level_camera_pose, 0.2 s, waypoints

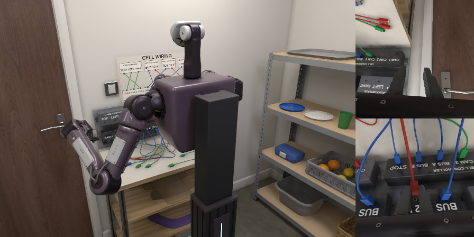R -184 573 1557, -26 84 47, -88 0 -48, 12. L -477 584 1193, -21 64 74, -96 0 -28, 31. Base. Camera 792, -1 36 93, 100 2 0
R454643639474584547412500452012 L381646548479564574404500472031 B500500500

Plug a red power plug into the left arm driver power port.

R453643641475585547412500453000
